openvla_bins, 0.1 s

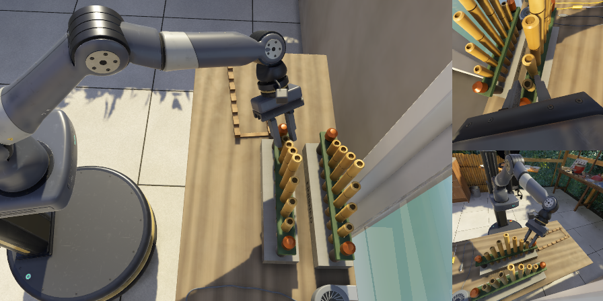R 143 -28 848, 26 87 43, -90 38 -22, 30. Base. Camera 903, 3 -45 -89

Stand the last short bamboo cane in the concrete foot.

127 125 127 128 128 128 71 128 128 128
